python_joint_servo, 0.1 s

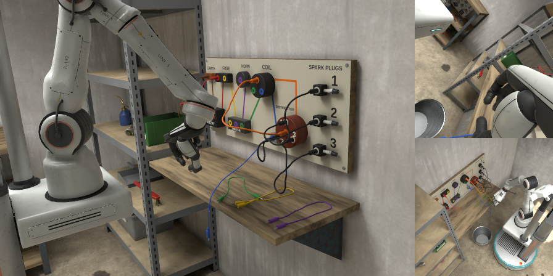R joints 30 8 135 -108 -77 41, 418 -11 904, 24 14 -96, -5 99 13, 16, tips 24 40 155, 24 93 157, 9 62 105, -14 57 94, -30 56 85. Torso joints 512. Base. Camera -118 -1049 1315, 49 83 -26, 85 -52 -7
arm.servo_j([0.522, 0.139, 2.355, -1.887, -1.341, 0.720])
arm.gripper.move(0.016)
arm.move_thumb(0.024, 0.040, 0.155)
arm.move_index(0.024, 0.093, 0.157)
arm.move_middle(0.009, 0.062, 0.105)
arm.move_ring(-0.014, 0.057, 0.094)
arm.move_little(-0.030, 0.056, 0.085)
torso.move(0.512)
base.move(0.000, 0.000, 0.000)

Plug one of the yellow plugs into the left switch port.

arm.servo_j([0.609, 0.212, 2.331, -1.912, -1.339, 0.798])
arm.move_thumb(0.023, 0.040, 0.155)
arm.move_middle(0.009, 0.061, 0.105)
